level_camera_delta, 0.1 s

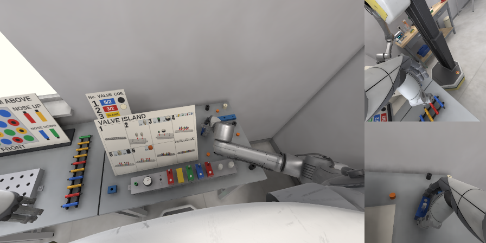R 132 723 464, -33 94 11, 33 1 94, 59, tips 12 13 134, 25 89 136, 7 89 135, -11 43 69. L -492 550 39, 0 100 0, -98 0 18, 45, tips 14 -20 134, 26 -81 136, 6 -81 135, -11 -44 71. Base. Head -11 54. Camera 752, 0 81 58, 100 0 0

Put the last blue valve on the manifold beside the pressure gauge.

R500496500500499500484t501523497i499488499m499488498r500500497 L500500500500500500500t500501500i500500500m500499500r500500500 B500500500 E500500
